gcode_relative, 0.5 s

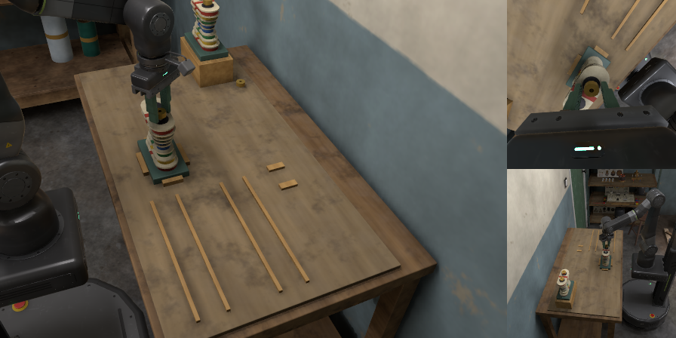R 400 65 180, -1 0 -100, -75 -66 1, 36. Camera 250 -843 823, 29 69 -67, 93 -36 4

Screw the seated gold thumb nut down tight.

G91 G1 X0.2 Y0.3 Z-0.3 A0.1 B-0.4 C0.3 S22.3
